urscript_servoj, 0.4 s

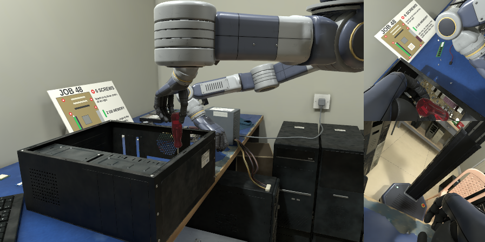R joints 2 69 -79 36 90 -109 -144, 483 -73 51, 0 0 -100, -100 2 0, 8, tips 18 31 106, 18 64 108, 6 44 74, -10 41 66, -21 39 60. L joints 48 92 -92 107 65 -59 53, 512 121 215, -1 -7 -100, -97 26 -1, 24, tips 17 -28 124, 21 -68 125, 4 -66 124, -13 -62 121, -28 -64 109. Torso joints 663. Base. Camera 33 822 411, 53 -81 -24, -84 -55 -2
servoj([0.0396, 1.2000, -1.3872, 0.6247, 1.5773, -1.9030, -2.5070]) # right
rq_move(234) # right
set_thumb([0.018, 0.031, 0.106]) # right
set_index([0.018, 0.064, 0.108]) # right
set_middle([0.006, 0.044, 0.074]) # right
set_ring([-0.010, 0.041, 0.066]) # right
set_little([-0.021, 0.039, 0.060]) # right
servoj([0.8324, 1.6059, -1.6037, 1.8601, 1.1375, -1.0333, 0.9252]) # left
rq_move(192) # left
set_thumb([0.017, -0.028, 0.124]) # left
set_index([0.021, -0.068, 0.125]) # left
set_middle([0.004, -0.066, 0.124]) # left
set_ring([-0.013, -0.062, 0.121]) # left
set_little([-0.028, -0.064, 0.109]) # left
set_torso([0.663])
set_base([0.000, 0.000, 0.0000])

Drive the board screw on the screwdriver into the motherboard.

servoj([0.0390, 1.1990, -1.3877, 0.6226, 1.5766, -1.9016, -2.5090]) # right
rq_move(232) # right
set_thumb([0.018, 0.030, 0.107]) # right
set_index([0.018, 0.063, 0.108]) # right
set_little([-0.021, 0.039, 0.059]) # right
servoj([0.5328, 1.6283, -1.6126, 1.7918, 1.0003, -1.6023, 1.8361]) # left
rq_move(232) # left
set_thumb([0.020, -0.058, 0.112]) # left
set_index([0.020, -0.046, 0.117]) # left
set_middle([0.005, -0.058, 0.122]) # left
set_little([-0.027, -0.064, 0.109]) # left
set_base([0.000, 0.000, 0.0001])
